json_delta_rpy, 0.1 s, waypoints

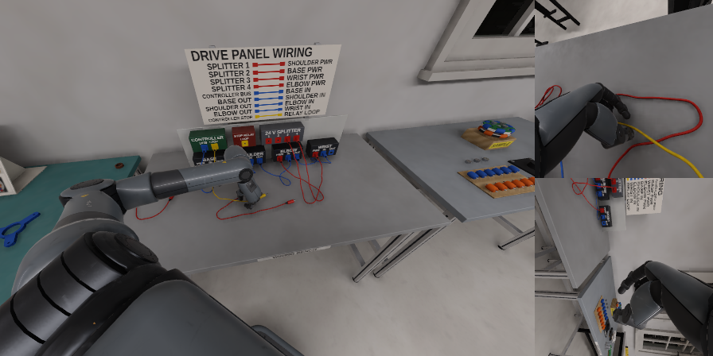R 523 -392 283, 66 -41 -63, 64 75 19, 17, tips 16 23 123, 26 69 125, 6 44 75, -13 40 67. L 471 352 20, 12 45 -89, 2 89 45, 7, tips 16 -29 123, 25 -61 123, 6 -44 75, -13 -41 66. Base. Head 30 44. Camera 121 41 598, 62 36 -69, 50 -86 0

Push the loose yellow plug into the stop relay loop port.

{"right": {"position": {"x": 0.5, "y": 0.5, "z": -0.2}, "rotation": {"roll": -0.3, "pitch": -0.2, "yaw": 0.2}, "thumb": {"thumb_x": 0.1, "thumb_y": 0.1, "thumb_z": 0.0}, "index": {"index_x": 0.1, "index_y": 0.0, "index_z": 0.0}, "middle": {"middle_x": 0.0, "middle_y": -0.1, "middle_z": 0.0}, "ring": {"ring_x": -0.1, "ring_y": 0.0, "ring_z": 0.1}}, "left": {"position": {"x": 0.6, "y": -0.8, "z": 4.2}, "rotation": {"roll": -0.1, "pitch": 0.0, "yaw": 0.0}, "grip": 0.20, "thumb": {"thumb_x": 0.0, "thumb_y": 5.2, "thumb_z": 0.0}, "index": {"index_x": 1.1, "index_y": -16.7, "index_z": 2.0}, "middle": {"middle_x": 0.0, "middle_y": -0.1, "middle_z": 0.2}, "ring": {"ring_x": -0.1, "ring_y": 0.6, "ring_z": 0.2}}, "base": {"forward": 0.2, "left": 0.0, "turn_left": -0.1}, "head": {"pan": -1.1, "tilt": 0.0}}
